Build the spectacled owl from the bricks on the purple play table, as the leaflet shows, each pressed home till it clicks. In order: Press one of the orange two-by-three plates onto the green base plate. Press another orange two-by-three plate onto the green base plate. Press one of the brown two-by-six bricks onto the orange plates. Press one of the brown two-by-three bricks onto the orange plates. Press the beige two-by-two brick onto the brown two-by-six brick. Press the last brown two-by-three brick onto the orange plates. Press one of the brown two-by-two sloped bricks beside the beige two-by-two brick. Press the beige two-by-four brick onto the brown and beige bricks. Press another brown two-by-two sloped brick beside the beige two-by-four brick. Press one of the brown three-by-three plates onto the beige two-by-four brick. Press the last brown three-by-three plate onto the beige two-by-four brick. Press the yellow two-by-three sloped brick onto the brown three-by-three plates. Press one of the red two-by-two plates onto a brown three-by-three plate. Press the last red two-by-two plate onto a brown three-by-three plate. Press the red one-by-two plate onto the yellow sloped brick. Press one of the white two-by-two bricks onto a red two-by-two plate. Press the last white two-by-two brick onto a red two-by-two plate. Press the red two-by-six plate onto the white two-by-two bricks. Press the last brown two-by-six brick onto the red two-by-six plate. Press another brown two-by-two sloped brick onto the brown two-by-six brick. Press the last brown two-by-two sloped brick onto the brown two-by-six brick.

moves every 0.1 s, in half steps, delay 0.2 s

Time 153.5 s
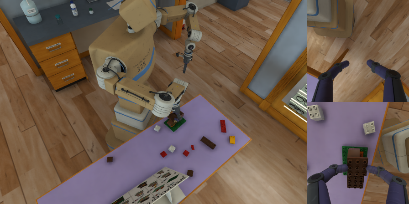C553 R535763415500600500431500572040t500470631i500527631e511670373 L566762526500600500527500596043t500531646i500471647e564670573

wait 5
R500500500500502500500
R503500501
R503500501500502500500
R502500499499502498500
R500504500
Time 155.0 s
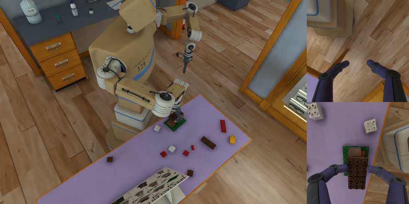C553 R536765415500600500432501573040t500470631i500527631e512671374 L566762526500600500527500596043t500531646i500471647e564670573

R497510499
R497512499
hold
hold
hold
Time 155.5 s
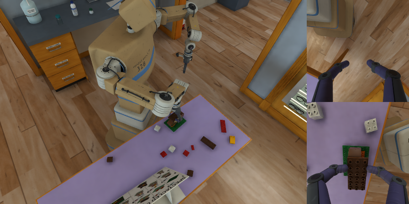C553 R536765415501600499432501573040t500470630i500527631e512672374 L566762526500600500527500596043t500531646i500471647e564670573

R496506500501500502500t500510497i500482493
R496502500t500500501i500499500
R496498500t500498500i500502500
Rt500499500i500501500
Rt500497500i500503500
Rt500495502i500506501
R497496499t500491510i500512510
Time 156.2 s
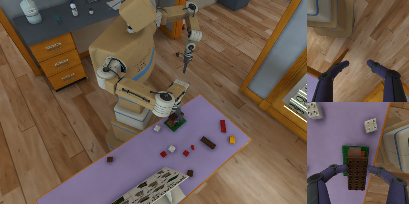C553 R536766415500600500432500573042t500469630i500528631e512672374 L566763525500600500527500596043t500531646i500471647e564670573

Rt500492511i500511510
Ri500508508
Rt500498504
Rt500498502
Rt500500501
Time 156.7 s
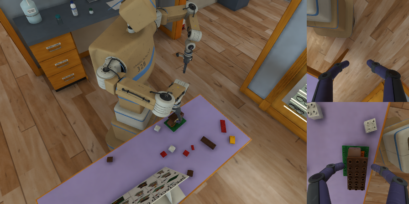C553 R536765415500600500432500573065t500459640i500540641e512672374 L566762526500600500527500596043t500531646i500471647e564670573

Rt500501499
R497496499t500501499
R497484499
R497474499e502476499
R497478499e504474502
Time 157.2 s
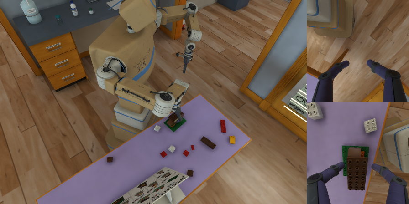C553 R536765415500600500432500573065t500459642i500541642e512672374 L566762526500600500527500596043t500531646i500471647e564670573

Re500490500
hold
hold
hold
hold
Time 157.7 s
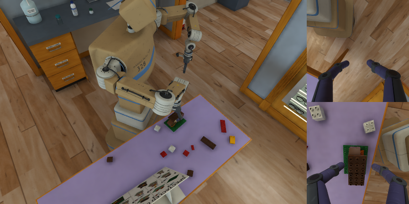C553 R536762415500600500432500573065t500459642i500541642e512668374 L566762525500600500527500596043t500531646i500471647e564670573

hold
Rt500504495i500494494
Rt500504493i500494493
R497496499t500504494i500495493
Rt500502496i500498496
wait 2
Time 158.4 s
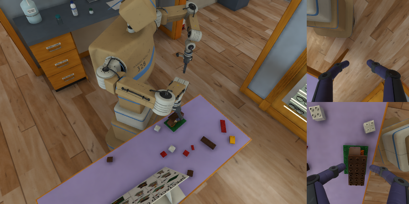C553 R536762415500600500432500573054t500464635i500535635e512668374 L566762526500600500527500596043t500531646i500471647e564670573

Rt500501504i500494498
Rt500498503i500500499
R490498506t500501499i500499500
R478496521t500501496i500503501
R474500526
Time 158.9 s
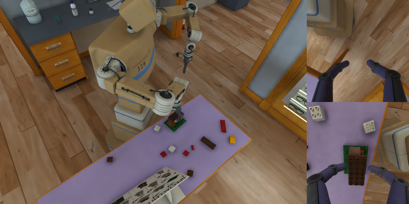C553 R536762415500600500432500573051t500464637i500532633e512668374 L566762526500600500527500596043t500531646i500471647e564670573

R480508517
R490516506
R496524500
R497526499
R496528500
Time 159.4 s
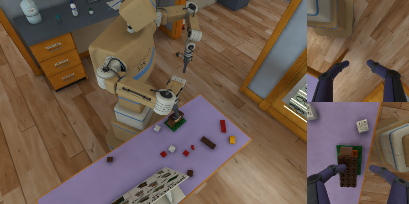C553 R532764419500600499432501573051t500467632i500534633e513670376 L566762526500600500527500596043t500531646i500471647e564670573

R494526502t500498504
Rt500497506
hold
Rt500496509
hold
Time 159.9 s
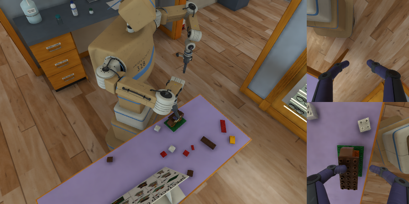C553 R532765419503600497432504573050t500467628i500534633e513672377 L566763526500600500527500596043t500531646i500471647e564670573

R492510503t500493511i500502502
R492492503t500492511
R494480502e500484496
R497478499t500494505e501476497
R496480498t500496500e502472499
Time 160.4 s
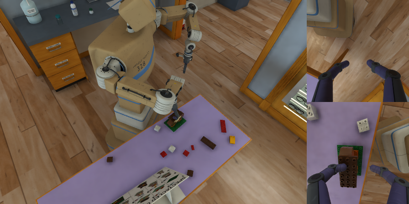C553 R532763419502600498432503573054t500465636i500536635e513671377 L566763526500600500527500596043t500531646i500471647e564670573

R494484499t500502497e502476499
R497486499t500503496e500480500
R498480501e500484500
R497480499
R496488498
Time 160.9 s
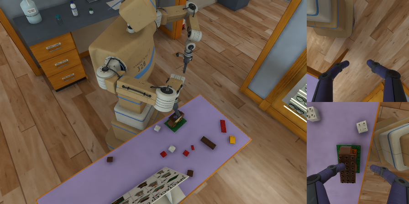C553 R532759419500600500432501573057t500463636i500536635e513665376 L566762526500600500527500596043t500531646i500471647e564670573

hold
R497496499t500501500
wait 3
Rt500498502i500501502
Rt500489507i500510507
Rt500480511i500524511
Rt500471510i500528510
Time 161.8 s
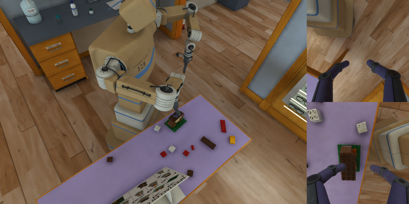C553 R532757419500600500432500573056t500464635i500536636e513663376 L566762526500600500527500596043t500531646i500471647e564670573

Rt500475505i500524505
Ri500516501
Rt500491498
Rt500496499
hold
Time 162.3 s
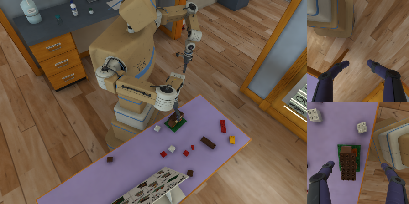C553 R532757419500600500432500573124t500430647i500570647e513663376 L566762526500600500527500596043t500531646i500471647e564670573

Rt500499500
Rt500512500i500488499
R498496497t500513500i500488500
R498492482i500490499
R498488456t500507499i500490499
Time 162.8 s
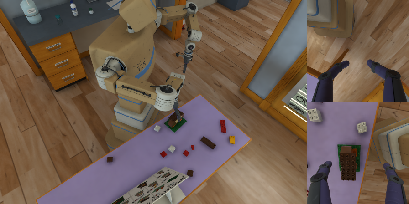C553 R532757419500600500432500573126t500428646i500571647e513663376 L566762526500600500527500596043t500531646i500471647e564670573

R498490426500498500500t500506500i500489500
R499494398500496500500t500506500i500488500
R500502384500496500500t500506500i500488500
R499512380500496500500t500507500i500488500
R498518378500496500500t500507500i500488500
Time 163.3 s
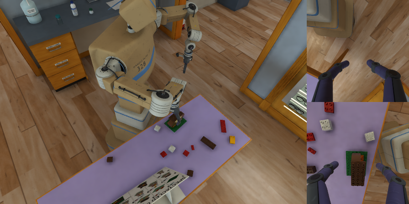C553 R532756405500600500431500572092t500443646i500553647e507661365 L566762525500600500527500596043t500531646i500471647e564670573

R499522375t500508500i500488500
R500522381499498498500t500508500i500488500e459504462
R499524380499496498500t500508500i500495500e466506469
R501524379499496498500t500508500i500495500e469510477
R499524380499496498500t500511500i500497500e480514484
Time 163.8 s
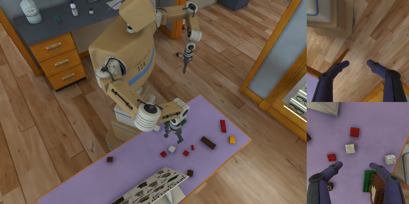C553 R533761375500600500429499570064t500454646i500535647e494662351 L566762525500600500527500596043t500531646i500471647e564670573

R499524390t500502500i500495499
R500520403497498499500t500512498i500480495
R499514432497498499500t500503499i500496499
R501506464t500515497i500484496e502518503
R499500487t500500501i500510502e500516500
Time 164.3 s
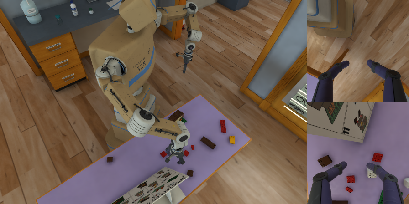C553 R533768345500600501427499568045t500465646i500526646e489665347 L566762525500600500527500596043t500531646i500471647e564670573

Ri500509502
hold
hold
hold
R498498501
